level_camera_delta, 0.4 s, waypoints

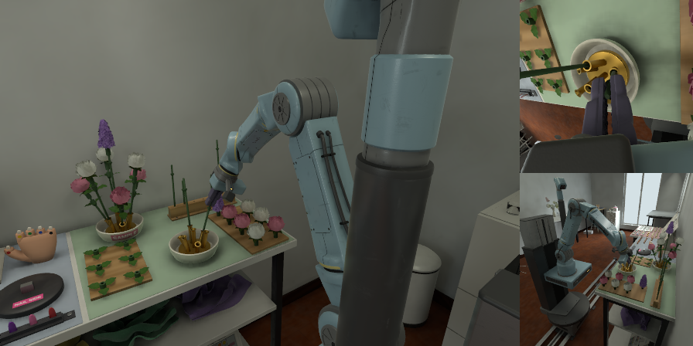R -145 402 847, -49 87 4, 76 41 51, 4. Base. Camera 534, 0 35 94, 100 0 0

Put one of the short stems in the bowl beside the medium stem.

R498510496500500500496 B500500500
